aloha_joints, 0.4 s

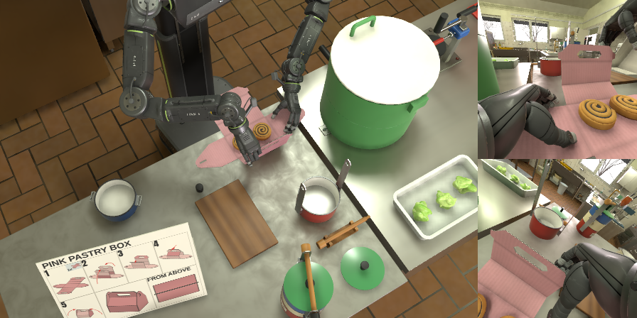R joints 54 41 -57 101 43 -77 60, 576 -167 129, -7 16 -98, 99 -13 -9, 66, tips -1 -22 96, 18 55 106, 4 58 105, -10 62 102, -24 87 84. L joints 46 40 -86 99 -5 -21 118, 504 13 16, 6 -71 -70, -99 6 -15, 61, tips 17 -6 105, 18 -79 106, 4 -79 105, -9 -82 102, -21 -80 89. Torso joints 795. Base. Camera 1170 -662 1628, -36 26 -90, 61 79 -1
[0.811, 0.700, -1.495, 1.725, -0.086, -0.370, 2.051, 0.75, 0.017, -0.006, 0.105, 0.018, -0.079, 0.106, 0.004, -0.079, 0.105, -0.009, -0.082, 0.102, -0.021, -0.080, 0.089, 0.950, 0.723, -0.996, 1.759, 0.745, -1.352, 1.055, 0.81, -0.001, -0.022, 0.096, 0.018, 0.055, 0.106, 0.004, 0.058, 0.105, -0.010, 0.062, 0.102, -0.024, 0.087, 0.084, 0.795, 0.000, 0.000, 0.000]

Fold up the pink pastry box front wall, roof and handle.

[0.809, 0.694, -1.498, 1.714, -0.084, -0.365, 2.052, 0.84, 0.013, 0.001, 0.105, 0.017, -0.079, 0.106, 0.004, -0.080, 0.105, -0.010, -0.081, 0.102, -0.023, -0.082, 0.090, 1.085, 0.940, -1.288, 2.171, 0.777, -1.372, 1.409, 0.83, -0.001, -0.023, 0.096, 0.018, 0.057, 0.105, 0.004, 0.057, 0.105, -0.010, 0.062, 0.102, -0.026, 0.092, 0.082, 0.795, 0.000, 0.000, 0.000]
